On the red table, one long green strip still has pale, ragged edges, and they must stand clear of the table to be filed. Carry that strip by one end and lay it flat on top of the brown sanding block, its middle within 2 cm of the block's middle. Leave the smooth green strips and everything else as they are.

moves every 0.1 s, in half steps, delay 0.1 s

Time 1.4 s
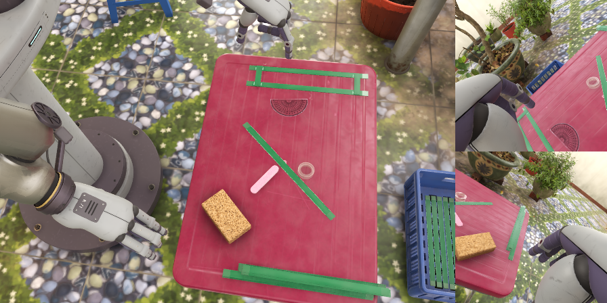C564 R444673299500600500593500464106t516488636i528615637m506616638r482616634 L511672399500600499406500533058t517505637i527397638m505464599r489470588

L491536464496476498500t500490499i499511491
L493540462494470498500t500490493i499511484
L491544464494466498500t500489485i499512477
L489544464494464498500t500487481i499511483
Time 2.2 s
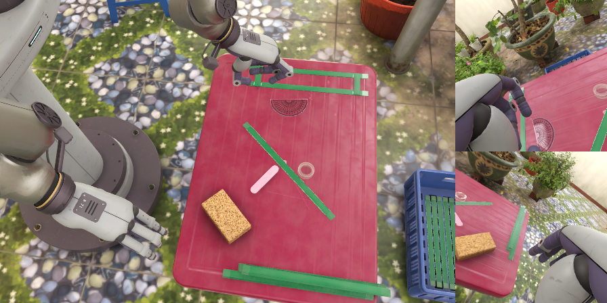C564 R444673299500600500593500464106t516488636i528615637m505616638r482616634 L508690384503600491401502488015t517476615i525425614m505464599r489469588

L491544474494464498500t500499500
L494546476494464500500t500496499i499505498m500501497r500501497
L494548476494464500500t500499500i500501500m500500499r500500499
L492550476492464498500t500496499i500503499m500501497r500501497
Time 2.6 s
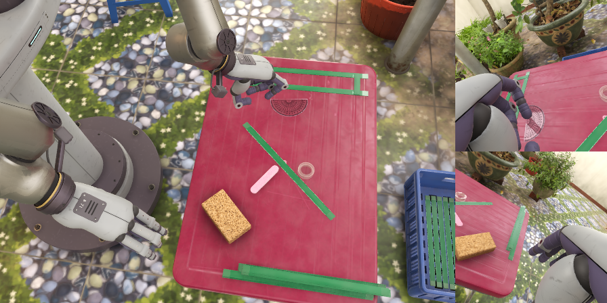C564 R444673299500600500593500464106t516488636i528615637m505616638r482616634 L506701378507599487409501458009t517472613i525428613m505464597r489470587

L492554478492464498500t500500499i500498501m500500502r500500502
L494560480494466500500
L496562484496472500500t500501500
L496560488496478498500
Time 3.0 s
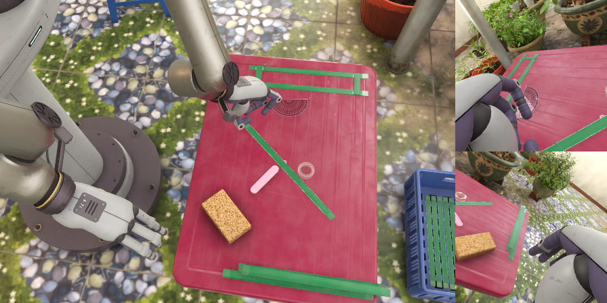C564 R444673299500600500593500464106t516488636i528615637m506616638r482616634 L505712374510598485421499438009t517471613i525427614m505464598r489470588

L498550492496486498500
L500536496
L500520500500500500500
L500508500
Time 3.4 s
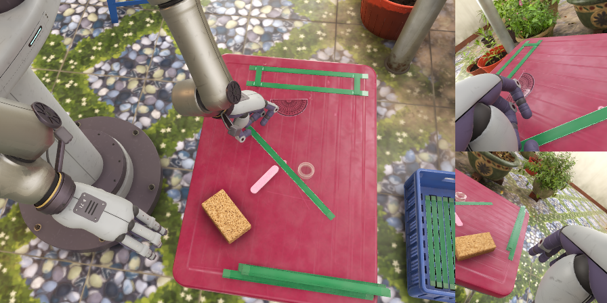C564 R444673299500600500593500464106t516488636i528615637m506616638r482616634 L505722372512598484427498432009t517472613i525427614m506464599r489470589

hold
L500500500
hold
L500506500
L502516500
L504524500
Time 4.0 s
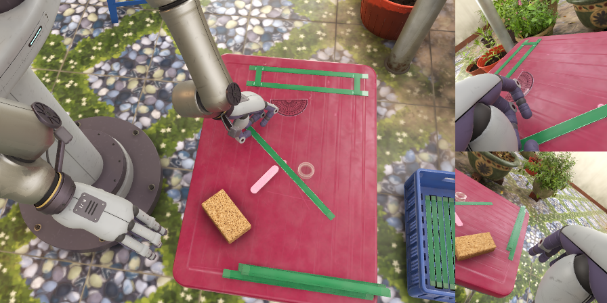C564 R444673299500600500593500464106t516488636i528615637m505616638r482616634 L505723372512598484427498432009t517472613i525427614m506464599r489470589

L502526498
L502524498
L500520500
L500516500
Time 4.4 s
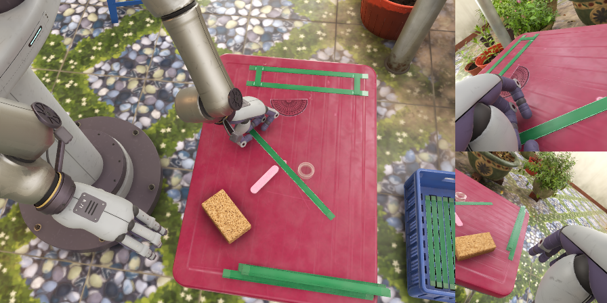C564 R444673299500600500593500464106t516488636i528615637m506616638r482616634 L505729372512598484427498432009t517472613i525427614m505464599r489470589

L498514500
L498510502
L498506502i500499501
hold
L498504500
hold
Lt500501502i500499501
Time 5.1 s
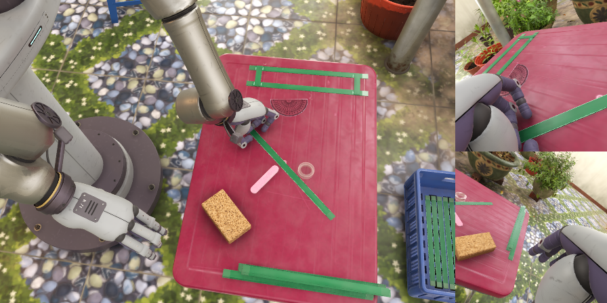C564 R444673299500600500593500464106t516488636i528615637m506616638r482616634 L505729372512598484427498432009t517471613i525426614m505464599r489470589

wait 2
Li500500501
Lt500495500i500505500
hold
Li500505500
Li500505500
Li500505500
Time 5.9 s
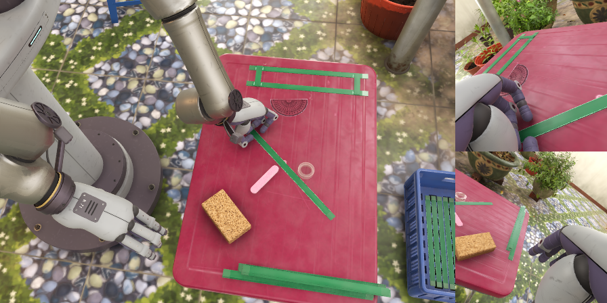C564 R444673299500600500593500464106t516488636i528615637m506616638r482616634 L505729372512598484427498432002t518467612i525431614m506464599r489470589

Lt500498500i500505500
Lt500497500i500505500
Lt500497500i500505500
Lt500496501i500505501
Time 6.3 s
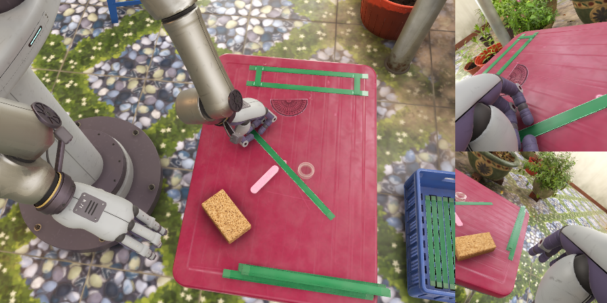C564 R444673299500600500593500464106t516488636i528615637m505616638r482616634 L505729372512598484427498432000t518465612i524437614m506464599r489470589

Lt500501501i500501500
L498506500t500498499i500502498m500500497r500500497
Lt500495497i500505496m500502495r500502495
Lt500494497i499506495m500502495
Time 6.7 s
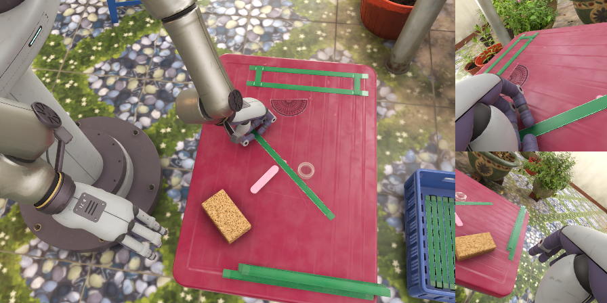C564 R444673299500600500593500464106t516488636i528615637m506616638r482616634 L506729372513598484427498432000t518464613i524439614m505464598r489470588

L500504502m500502495r500501495
Lm500502495r500501495
Lm500502495r500501495
L498504500m500502495r500501495
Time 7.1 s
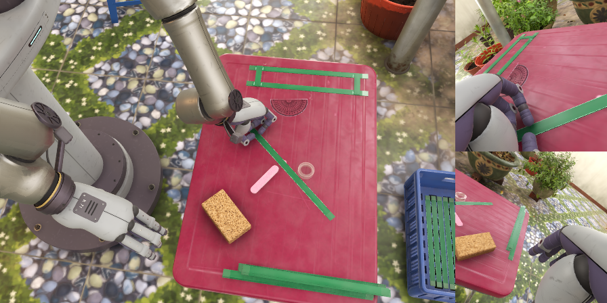C564 R444673299500600500593500464106t516488636i528615637m506616638r482616634 L506729372513598484427498432000t518462613i524437614m505467591r489472581

Lm500501495r500501495
Lm500501495r500501495
L498500500m500501495r500501495
L498494500498502500500m500501495r500500496
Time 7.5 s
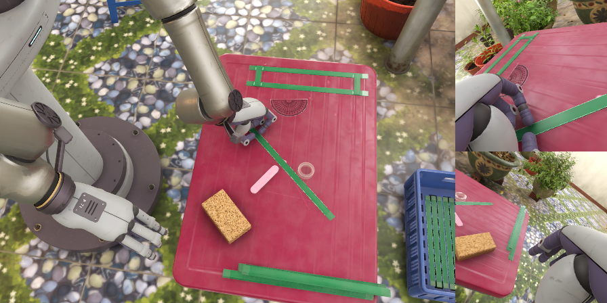C564 R444673299500600500593500464106t516488636i528615637m505616638r482616634 L506729372513598484427498432000t518462613i524437614m506468586r489473576

L500486500492502494500
L502480502486500488500t500498498i499507495m500500497r500499498
L500474502482498482500t500500499i500505497m500499497r500499498
L500468502478498478500t500501499m500499499r500499499
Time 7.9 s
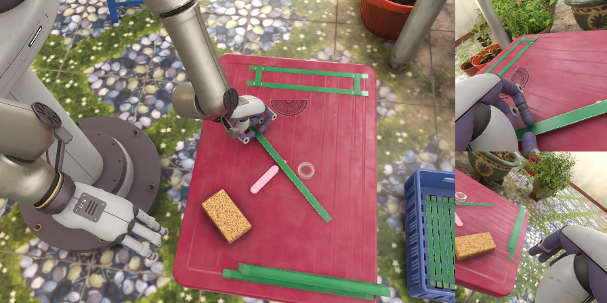C564 R444673299500600500593500464106t516488636i528615637m506616638r482616634 L506726372516596479426498433000t518462612i524437615m506469581r489473572

L498466500476500476500r500499500
L496464498476500476500i500504497m500499502
L478462482478498480500t500499499
L455460461484498484500m500500501
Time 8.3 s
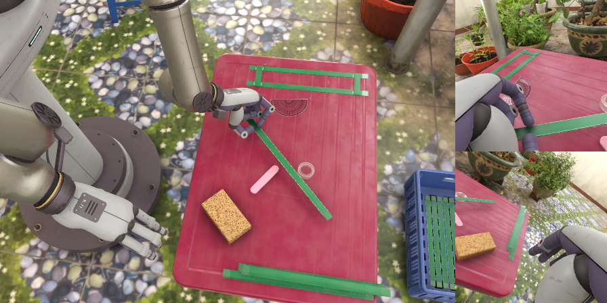C564 R444673299500600500593500464106t516488636i528615637m505616638r482616634 L505718371533586461426498433000t518464612i524438614m506468580r489472571

L435466447t500498499
L425476442498498496500t500497499i500504497m500500499
L421486436t500497498i500505496m500500498r500500499
L421496436500500502500t500497498i500506496
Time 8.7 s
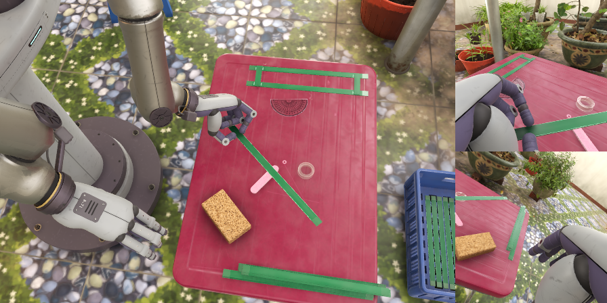C564 R444673299500600500593500464106t516488636i528615637m505616638r482616634 L493711361538582457427498432000t518463613i524438614m506468581r489472571

L425500440502500504500t500496497i499507495
L431506443504500504500t500497498i500506496
L441512451t500498498m500500499
L453518463502500504500
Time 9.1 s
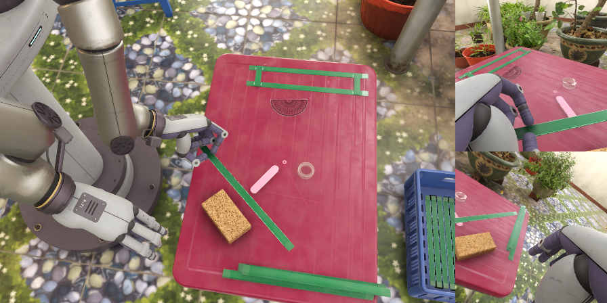C564 R444673299500600500593500464106t516488636i528615637m506616638r482616634 L475711346537583458427498432000t518462613i524437614m505468579r489472571

L472518477t500500498i500504497
L484518486m500500502
L494512494r500500501
L498506498t500498499m500500501r500500501
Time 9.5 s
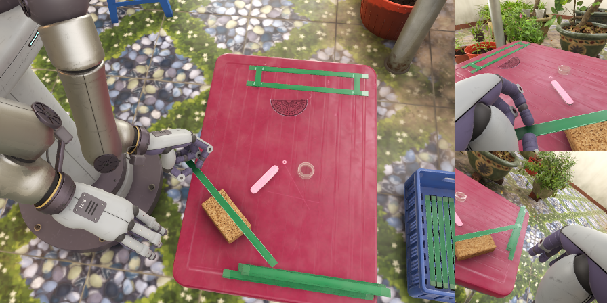C564 R444673299500600500593500464106t516488636i528615637m506616638r482616634 L469715341536584459427498431000t518463612i524438614m506468579r489472571

Li500505497r500500499
Lm500500499r500500499
Lt499496498i499506497
L500502498502500500500m500500499
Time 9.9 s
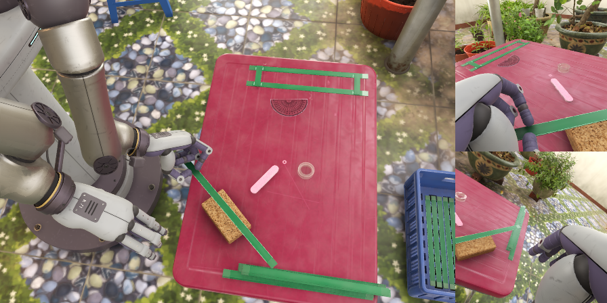C564 R444673299500600500593500464106t516488636i528615637m506616638r482616634 L469716341536584459427498432000t518463613i524438614m505468580r489472571

L500506496502500502500
L498512496504500504500
L500516498508500506500
L500518498508500506500
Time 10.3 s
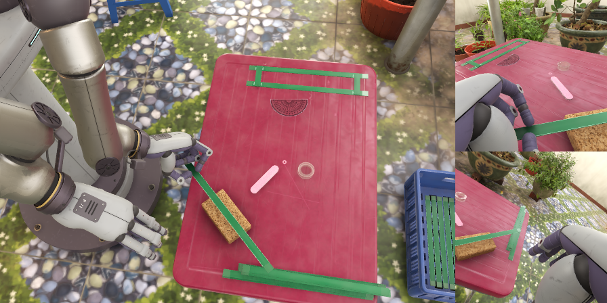C564 R444673299500600500593500464106t516488636i528615637m506616638r482616634 L469718340534586461427498432000t518462613i524438615m506468579r489472571

L500516498
L498512498502502502500
L500508500
L500506500t500499498i500505497
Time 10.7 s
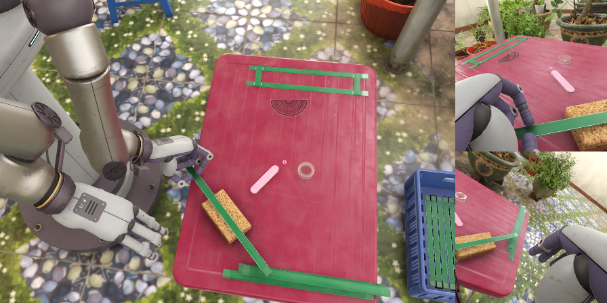C564 R444673299500600500593500464106t516488636i528615637m506616638r482616634 L469720340532588464427499432000t517462613i524437615m506468579r489472571

Lm500500501
L500500500m500500502r500500501
hold
Lt500499499m500500502
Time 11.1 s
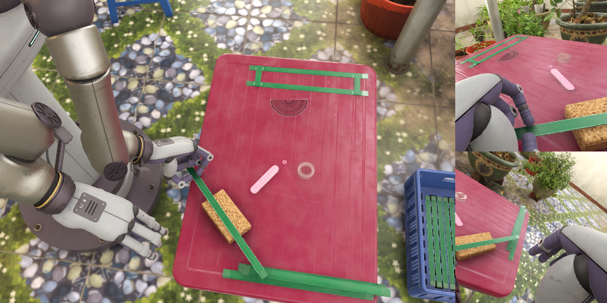C564 R444673299500600500593500464106t516488636i528615637m505616638r482616634 L469721340532588464427499432000t518462613i524437615m506468580r489472571

Li500502499m500500501
L500498500t500501500i500499500m500500499r500500499
L500496500
L500496500t500502501i500498500
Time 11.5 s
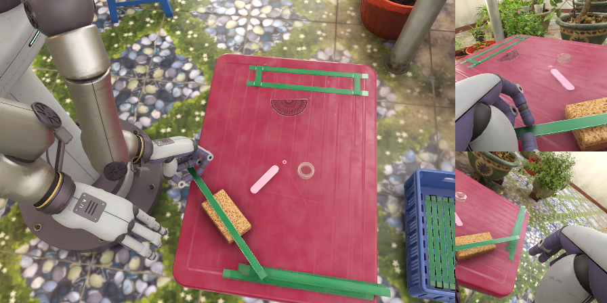C564 R444673299500600500593500464106t516488636i528615637m505616638r482616634 L469721340532588464427499432000t518463612i524437615m506468581r489472571

L500492500t500505502i501494500m500499505r500500505
L500484500t500509502i501489499m500498510r500499510
L500470502t500513503i502485499m500497510r500499510
L496456504t500510503i501487499m500497510r500498510
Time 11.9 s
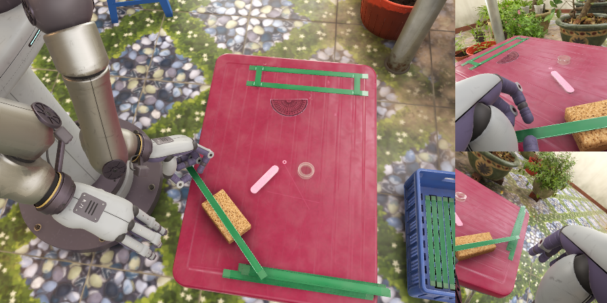C564 R444673299500600500593500464106t516488636i528615637m506616638r482616634 L469719340532588464427499432002t518468614i525431615m505467585r489472575

L494442508t500506501m500498508r500498508
L490432516m500499507r500499506
L486432520m500499505r500499504
L486440520
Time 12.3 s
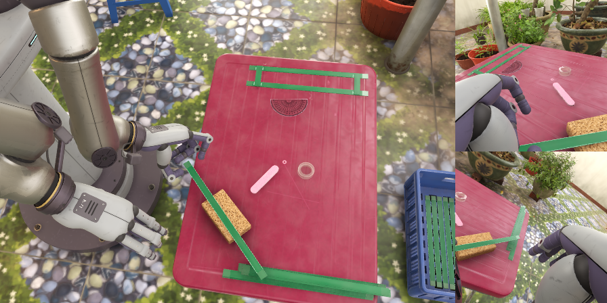C564 R444673299500600500593500464106t516488636i528615637m506616638r482616634 L467705343532588464427498432019t517478616i526419614m505464597r489470587

L488458518
L492472512
L496486506
hold
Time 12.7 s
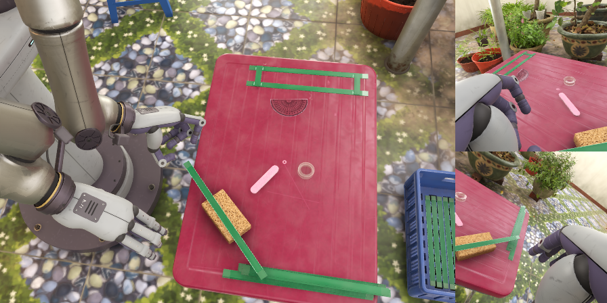C564 R444673299500600500593500464106t516488636i528615637m506616638r482616634 L465697346532588464427498432020t517478616i526418614m505464598r489469588

hold
L500500500
hold
hold
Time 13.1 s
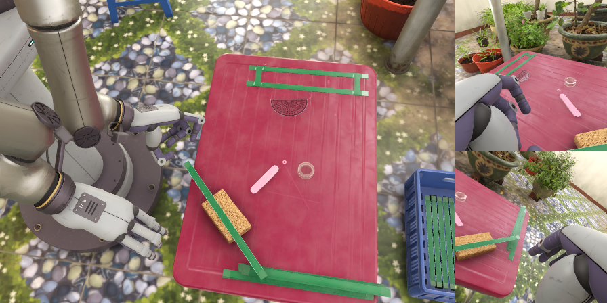C564 R444673299500600500593500464106t516488636i528615637m505616638r482616634 L465696346532588464427498432020t517478616i526418614m505464598r489469588

hold
hold
hold
hold
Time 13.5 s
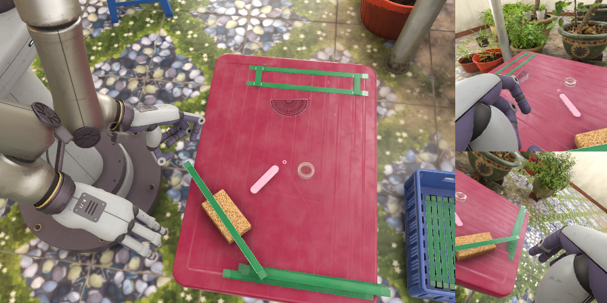C564 R444673299500600500593500464106t516488636i528615637m506616638r482616634 L465696346532588464427498432020t517478616i526418614m505464598r489469588

done
